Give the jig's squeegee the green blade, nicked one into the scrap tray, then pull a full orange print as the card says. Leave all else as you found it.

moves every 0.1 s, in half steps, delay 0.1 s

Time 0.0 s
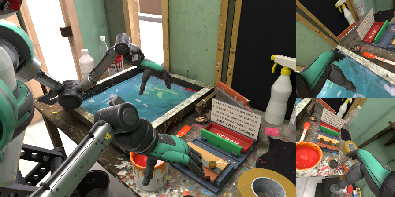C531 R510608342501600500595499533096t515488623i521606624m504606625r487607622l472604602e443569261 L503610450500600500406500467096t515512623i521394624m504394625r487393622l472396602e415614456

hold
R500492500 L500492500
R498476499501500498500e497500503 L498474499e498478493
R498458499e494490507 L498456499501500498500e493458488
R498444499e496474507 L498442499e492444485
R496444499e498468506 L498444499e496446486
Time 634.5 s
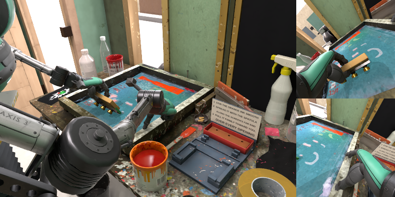C531 R503630425474593527570498572096t515488623i523606624m506607625r490540566l478539560e474565317 L443628466520597515434525429013t515467623i524439625m506438624r490457556l478458551e343552467

L471522477
L486522492
Rm496498502
R499516498
hold
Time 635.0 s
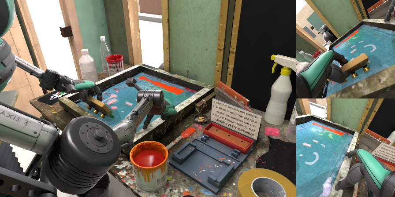C531 R503630425474593527570498572096t515488623i523606624m506606625r490540566l478539560e474565317 L438628460520597515434524429013t515467623i524439625m506438624r490457556l478458551e340551465

hold
L492514498e507494511
L498504501e509488517
Rm497498501 L509482513e515478525
L524460526e519470533
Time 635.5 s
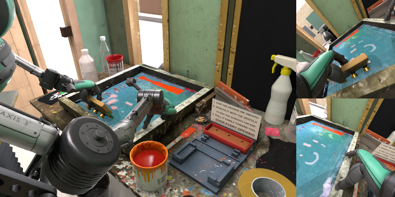C531 R503630425474593528570498572096t515488623i523606624m506606625r490540566l478539560e474566316 L437627460519597514433523429013t515467623i524440625m506439624r490457556l478458551e340550466

L546442541e530470538
L562444550e541478539
L580460555e554496537
Rm498499501 L587478557e561516526
L593492559e561536514
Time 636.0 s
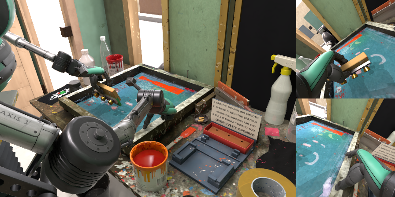C531 R503630425475593527570498572096t515488623i523606624m506606625r490540566l478539560e474565316 L449616471517598512433520428012t515467623i524440625m506440625r490457556l478458551e349545475

L598498558e562550502
L598502558
L598500556
Rm497500502 L598502556
L600502557
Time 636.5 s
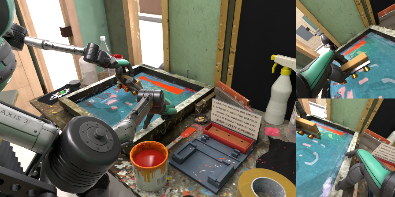C531 R503630425475593527570498572096t515488623i523606624m506606625r490540566l478539560e474565317 L474616486516598512433519428012t515467623i524440625m506440625r490457556l478458551e366557476

L600502557
L600502557
L598504556
R497516497m497501500 L596504558
L592506554
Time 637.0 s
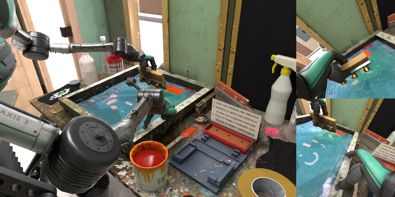C531 R503629425475593527570498571096t515488623i523606624m506605626r490540566l478539560e474565316 L499617501516598511433519428012t515467623i524440625m506440625r490457556l478458551e390566471

L583512552
L567520543
Rm498501501 L549526538
L532526526
Rm498502501 L518520516
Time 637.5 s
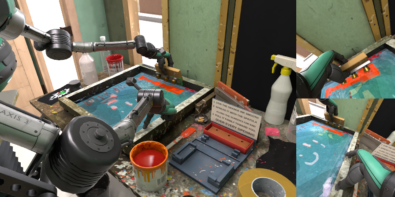C531 R503630425474593527570498571096t515488623i523606624m506606625r490540566l478539560e474565316 L518620514516598511433519428012t515467623i524440625m506440625r490457556l478458551e414564465

L508512507
hold
Rm498502500
hold
hold
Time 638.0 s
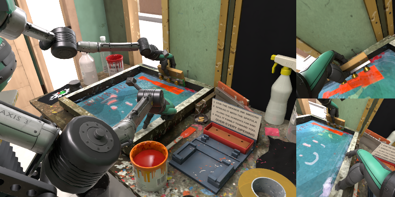C531 R503630425474593527570498571096t515488623i523606624m506606625r490540566l478539560e474565316 L521623516517598512433520428012t515467623i524440625m506440625r490457556l478458551e419562463

hold
hold
hold
hold
hold
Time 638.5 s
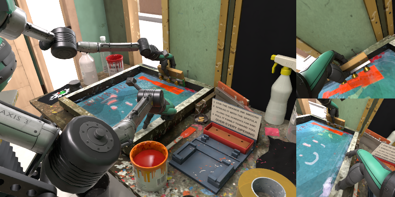C531 R503630425474593527570498571096t515488623i523606624m506606625r490540566l478539560e474565316 L520623516517598512433520428012t515467623i524440625m506440625r490457556l478458551e419563463

hold
hold
hold
Rm497502501
hold
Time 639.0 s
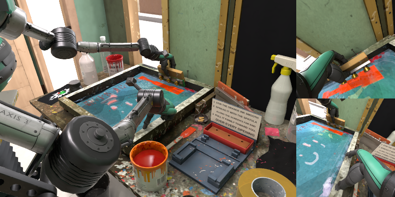C531 R503630425474593527570498571096t515488623i523606624m506606625r490540566l478539560e474565316 L520623516517598512433520428012t515467623i524440625m506440625r490457556l478458551e419563463

hold
hold
hold
hold
Rm498502501
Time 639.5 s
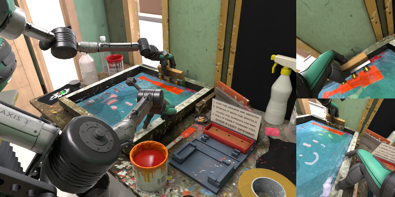C531 R503630425474593527570498571096t515488623i523606624m506606625r490540566l478539560e474565316 L520623516517598512433520428012t515467623i524440625m506440625r490457556l478458551e419563463

hold
hold
hold
hold
hold
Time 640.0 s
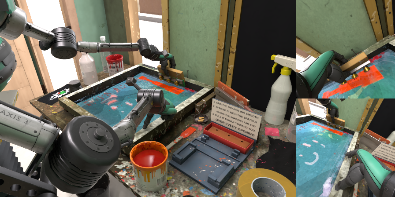C531 R503630425474593527570498571096t515488623i523606624m506606625r490540566l478539560e474565316 L520623516517598512433520428012t515467623i524440625m506440625r490457556l478458551e419563463

hold
hold
hold
hold
hold
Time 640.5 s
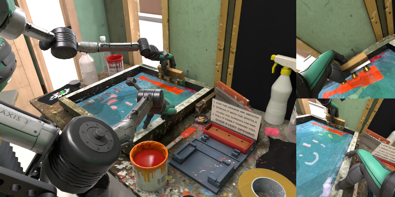C531 R503630425474593527570498571096t515488623i523606624m506606626r490540566l478539560e474565316 L520623516517598512433520428012t515467623i524440625m506440625r490457556l478458551e419563463

hold
L502504501500502500500
Rm498503500 L507518504501506498500
L511530505499508498500
L507532504
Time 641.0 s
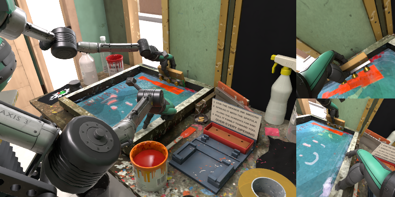C531 R503630425474593527570498571096t515488623i523606624m506606625r490540566l478539560e474565316 L521625517517598512432520429012t515467623i524440625m506440625r490457556l478458551e419562463

L503528503
L498534499
L496538499
R503516503m498499501 L492538493
Rm498498501 L482538484
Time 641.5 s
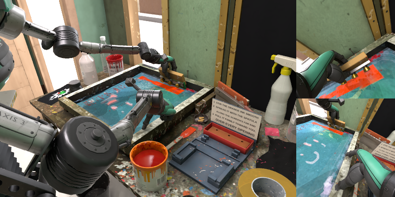C531 R502630425474593527570499572096t515488623i523606624m506610625r490540566l478539560e474565317 L522627517519597512431522431012t515467623i524440625m506440624r490456555l478458551e423561461

R502518501m498498501 L469538472
R500518500m498498501 L454536457
Rm497499501 L441538447
L434538441
L433538438
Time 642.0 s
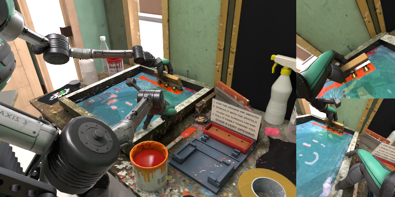C531 R503630425475593527570498571096t515488623i523606624m507607625r490540566l478539560e474565317 L515628509522597513432525431013t515467623i524440625m506439624r490457556l478458551e409569463

R500516500 L433538438
Rm497498501 L433540438
L433540438
Rm497498502 L431540438
L431540436
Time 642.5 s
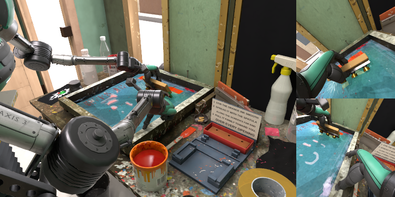C531 R503630425474593527570498572096t515488623i523606624m507607625r490540566l478539560e474565317 L501628495523596514432526432013t515467623i524439625m506438624r490457556l478458551e389574464

L431540436
Rm497498501 L431540436
Rm497497501 L431540436
L431540436
L431540436
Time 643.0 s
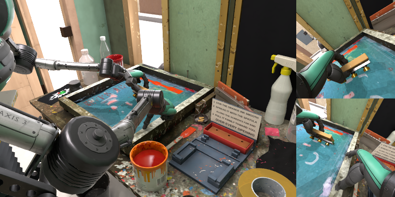C531 R503630425475593527570498571096t515488623i523606624m506607625r490540566l478539560e474565317 L486628480523596514432527432013t515467623i524439625m506438624r490457556l478458551e374575461

L431538438490500512500
L429538435
L429536435
R499518498 L429536435
L431536436
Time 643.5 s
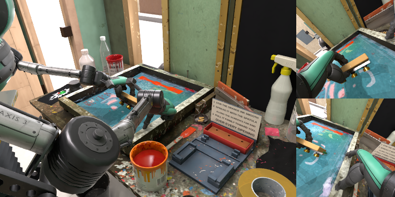C531 R503630425475593527570498572096t515488623i523606624m506607625r490540566l478539560e474565317 L471628465523596514432527432014t515467623i524439625m506438624r490457556l478458551e360574457

L431536436
L429536435
L429534435
L435534443
L458534465
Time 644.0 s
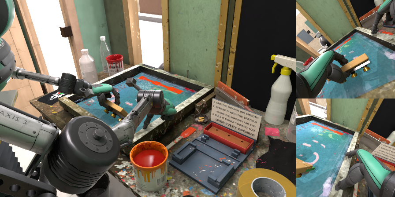C531 R503630425475593528570498572096t515488623i523606624m506607625r490540566l478539560e474565317 L456628450523596514431526432014t515467623i524439625m506438624r490457556l478458551e348571451

L477534485
Rm496497501
hold
hold
hold
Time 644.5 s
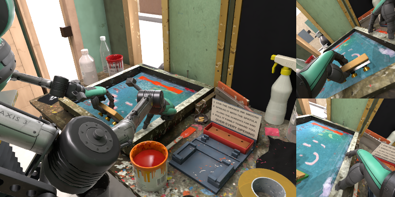C531 R503630425475593528570498572096t515488623i523606624m506607625r490540566l478539560e474565317 L453628446523596514431526432014t515467623i524439625m506438624r490457556l478458551e345570449

Rm497497502
hold
hold
hold
hold
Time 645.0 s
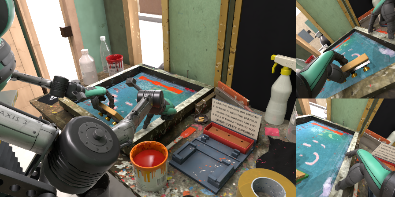C531 R503630425475593528570498572096t515488623i523606624m506607625r490540566l478539560e474565317 L452628446523596514431526432014t515467623i524439625m506437624r490457556l478458551e345571449

hold
hold
hold
hold
R504506493m497497501 L489526495
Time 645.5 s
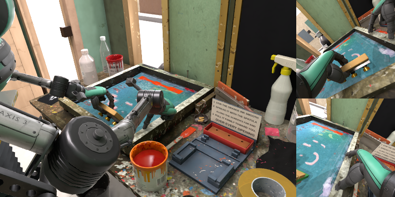C531 R503630425475593528570498572096t515488623i523606624m506606625r490540566l478539560e474565317 L452628446523596514431526432014t515467623i524439625m506437624r490457556l478458551e345571449

R508490488 L492516500
R515464484497500503500m497496501 L503496509e513496520
R515438484501502496500m500498500 L517472522e522496532
R503428488508506481500m502502499 L535448537493500508500
R487434496515512469500m503503499 L551432546493502508500
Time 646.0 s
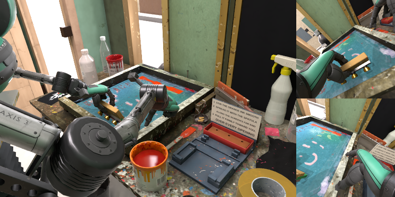C531 R506623422475593527570498571096t515488623i523606624m504604626r490540566l478539560e476563312 L454626448519598511430522431012t515467623i524440625m506440625r490456556l478458551e347570452

R475444507523516457500 L562436550490506514500
R469452514528518448500 L568444551484508518500e581498551
R463454518531518445500 L574450553481510522500
R463454518531520445500 L576452554481512523500
R465458519531520445500e398568514 L575454551478512525500
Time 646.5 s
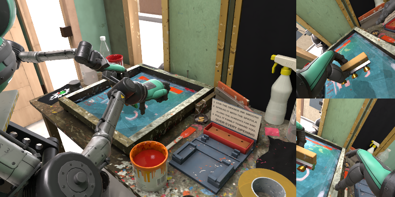C531 R501607425515587546570457558096t515488623i523606624m506606625r490540566l478539560e464574304 L470612461506600500425504434012t515467623i524440625m506440625r490456556l478458551e365570464

R466462517529520446500e415550521 L574454547478512525500
R466462517529520446500e442532527 L571454542481510522500
R465462519530520442500e461520534 L562452531484508518500
R464460525530518440500e477510550 L545452516488506513500
R461462532529518444500e489502566 L528450496494504507500
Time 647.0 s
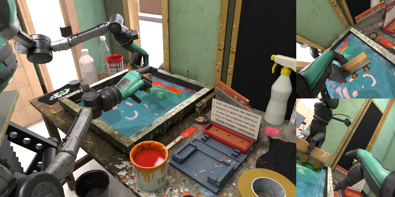C531 R494596430561555558546417531096t515488623i523606624m506606625r490540566l478539560e446586310 L487600472484597482422476443012t515467623i524440625m506440625r490456556l478458551e393568470

R463468541527516452500 L512452481498502501500
R470480558518510466500 L505456475
R478492568510506480500e499478594 L502460478500500500500
R486498561505502491500e508474578 L501470482
R492502541e510478551 L501480488
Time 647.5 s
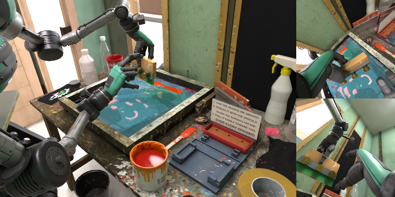C531 R487587443580516557514401509096t515488623i523606624m506606625r490540566l478539560e444584330 L491589468480596480421472445012t515467623i524440625m506440625r490456556l478458551e401566470

R496504520e506488523
hold
hold
hold
hold
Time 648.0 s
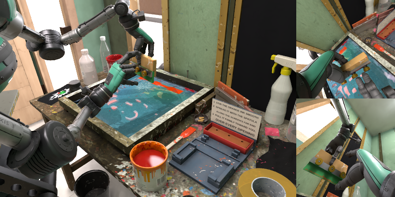C531 R486588448581515557512401508096t515488623i523606624m506606625r490540566l478539560e446581337 L491587466480596480421472445012t515467623i524440625m506440625r490456556l478458551e402565470

hold
hold
hold
hold
L499496498
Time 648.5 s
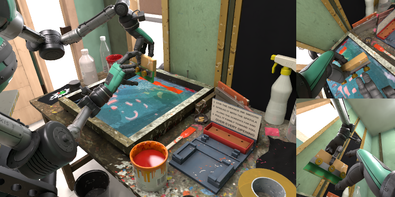C531 R486588448580515557512401509096t515488623i523606624m506606625r490540566l478539560e446581337 L491587466480596480421472445012t515467623i524440625m506440625r490456556l478458551e402565470

hold
hold
hold
hold
Re518490503
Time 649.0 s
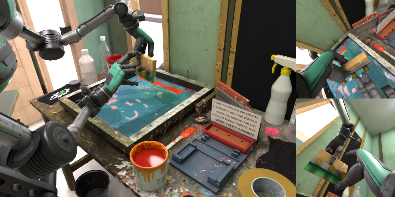C531 R486588448581515557512401509096t515488623i523606624m506606625r490540566l478539560e446581337 L491587466480596480421472445012t515467623i524440625m506440625r490456556l478458551e402565470

Re533482508 Lt506453471i495526488
R500500500e537478509
Re530478511
R505502506498500499500
R511506512499500498500 L498496499
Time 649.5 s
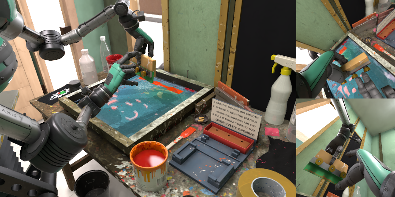C531 R486588448581515557512401508096t515488623i523606624m506606625r490540566l478539560e452577339 L491587466480596480421472445013t515467623i525440625m506440625r490456556l478458551e402565470

R520510518
R526510524501498498500
R528508525501498498500
R527508521
R519504514
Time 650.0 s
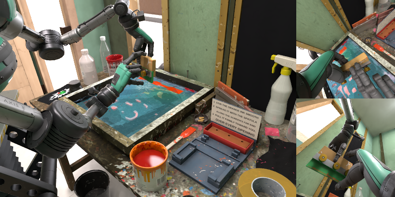C531 R492590453580513558510401509096t515488623i523606624m506606625r490540566l478539560e451573346 L491586466480596480421472445013t515467623i525440625m506440625r490456556l478458551e402565470

R512500508
R505500504
R502500501
hold
hold
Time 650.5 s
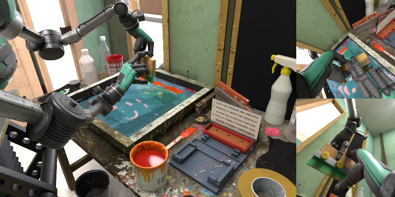C531 R495591456580513558510401509096t515488623i523606624m506606625r490540566l478539560e450572350 L491586466480596480421472445013t515467623i525440625m506440625r490456556l478458551e402565470

hold
Re509492505
R498500499e516484509
Re517480511
Rt500504501i500496501m500499500e517480511
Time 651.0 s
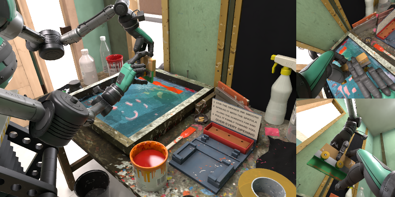C531 R495591456580513558510401509096t515488623i523606624m506606625r490540566l478539560e452570350 L491586466480596480421472445013t515467623i525440625m506440625r490456556l478458551e402565470

Rt500510502i500492501m500493500
R502498501t500510501m500488500
R502498501i500495500m500489500
R502498501t499500500i501500500m500500499
R502500501t500511502i500495501m500497500r500500499l500500499
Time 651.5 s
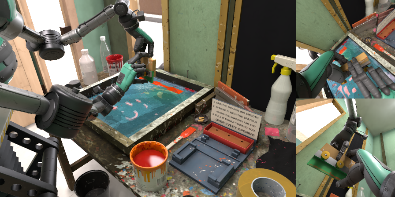C531 R495591456580513558510401509088t516496624i523599625m506598625r490540566l478539560e454567352 L491586466480596480421472445012t515467623i525440625m506439625r490456556l478458551e402565470

R501500502t500528501i499487502m500489500r500500497l501501498
R502500501t502547496i498477501m499478499l501500497
Rt504560489i498468500m499470497r500500497l501501497 Li494527487m498526484
Rt504558489r500500497
Rm500470496r500500497l500500498
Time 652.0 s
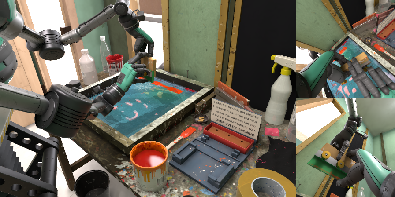C531 R495591456580513558510401509084t515499625i523598625m506598625r490540563l479539557e453567352 L491586466481596480421472445012t515467623i525440625m506439625r490456556l478458551e402565470

Rt505558487i498467499m500469496r500500497l500500498
Rt505559487r500500497l500500498 Lt503469486i496517494m499516492
Rr500501497l500501498 Lt500494498i499503499m500503499
Rt504556489i498469500m499471497l500501498 L500496500t500501500i500499500m500499500
Rt504554490i498470500m499472497r500501498l500501498 L500494500t500501500i501499500m499499500
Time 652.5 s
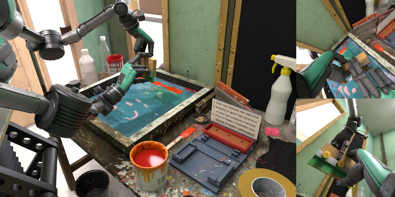C531 R495591456580513558510401509084t515499625i523597625m507598625r490540559l479540553e454567352 L491586466481596480421472445014t515468624i524439626m508439625r490456556l478458551e402565470

Rt504553491i498471500r499501498 Lt500501500i500499500m499499500
Rt504552492i499472500m500473497l500501499 L500494500t500502499i500498499m500498499
Rt504551492m500474497r500501499l500501499 L500492500t500507500i500494499m500493499r500502502l500502502
Rt504550493i498473501r500502499 L501486502t500512500i499488499m500487499r500501503l500501503
R500498500500500500500m499475498 L503476503t500514501i499485500m500485500r500502507l500501504
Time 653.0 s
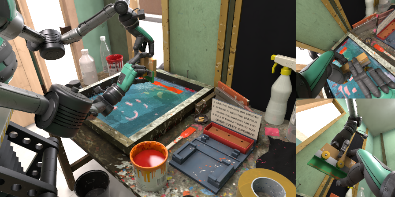C531 R496591456580513558510401509084t515499624i524597625m507598625r490541556l478542551e453567352 L491585466480596480421472445022t515472623i525435625m507434625r490457556l478458551e403565470

Rt504549494i498474501 L507460506i499490501m500491501r500500505
L510448509r500500504l501502504
R498496499t504550493 L511444512i500499500r500500502l501501504
Rt505551493i498473501 L509450511r500500502l501501503
Ri498473500 L506462508
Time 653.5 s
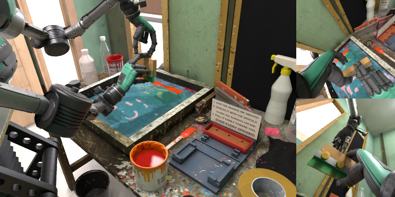C531 R496591456580513558510401509084t515498624i524597625m507598625r490543556l478542551e453567353 L493575469480596479421472445050t515486624i523420626m507421625r490458564l478461557e408561471

L503476503r500501501l500500501
L502488501r500501501
Rt504550493
Ri498474501 L500500500r500501501
hold
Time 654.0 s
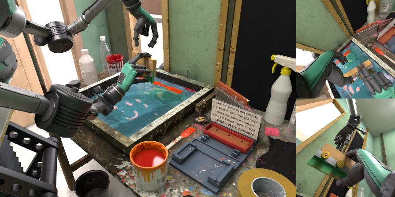C531 R496591456580513558510401509084t516498624i524597625m507597625r490543556l478542551e454567352 L494569470480596479421472445050t515486624i524420625m507421625r490459565l478461559e411559471

Rt504549494m499476498
hold
hold
R506500485494500507500t504550493m500475498
R517500470487498515500e545514434
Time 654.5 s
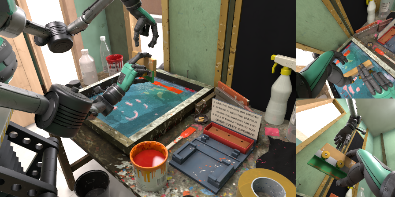C531 R496591456580513558510401509084t516498624i523597625m506597625r490543556l478542551e454567352 L495569470480596479421472445050t515486624i524420625m507421625r490460566l478461559e411559471

R532498447479498527500e554524395
R542494429475496534500i498474500e555518377
R550490415470494539500e559498370
R552492409464494544500e558480373
R553494405463494547500t503549494m499476498e554462382
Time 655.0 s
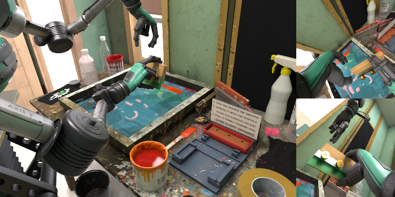C531 R504592441572544553533410529084t516498624i523597625m507597625r490543556l478542551e467570327 L495569470480596479421472445050t515486624i524420625m507421625r490460566l478461559e411558471

R553496405463492547500t503548494i498475501e552446396
R555496406461492547500e548430410
R555502406462494545500m500477498e544420423
R555508406467494542500m500476498e534420433
R553522407470496539500e523428442
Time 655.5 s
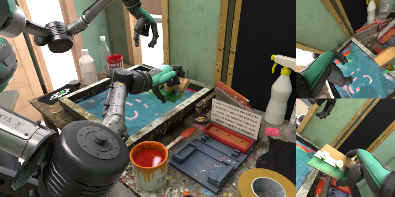C531 R519594415543584533561446557084t516498624i523597625m506597625r490543556l478542551e480555301 L495569470480596479421472445050t515486624i524420625m507421625r490460566l478461559e411558471

R554528408473498534500e515438450
R554532408476498531500t503549494e510446459
R554536408477496529500e508452467
R554534410477496529500e507456477
R549538419480498525500t503549493i499474500m500475498e505468489
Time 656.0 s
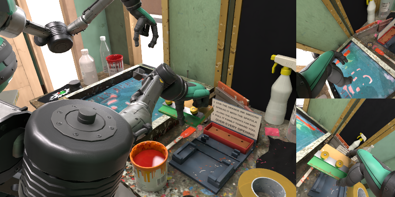C531 R532602390516598512570481568084t516498624i523597625m506597625r490543556l478542551e484540288 L495570470480596479421472445050t515486624i524420625m507421625r490460566l478461559e411559471

R541544431485498523500
R527558452489498516500
R514568475493500508500t502548494m500476498
R502576492t502547494i498475501
R501574498m500477498
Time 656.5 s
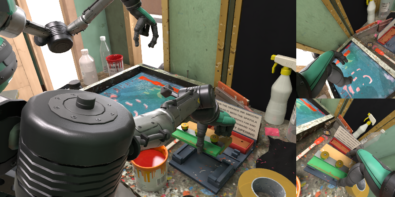C531 R541616374499600499571501571084t516498624i523597625m506597625r490543556l478542551e485538289 L495569470480596479421472445050t515486624i524420625m507421625r490460566l478461559e411559471

R498560499t502546495i499476501
R500540500
R499520502i499475501
Rt502547494i498475501
Rm499476498
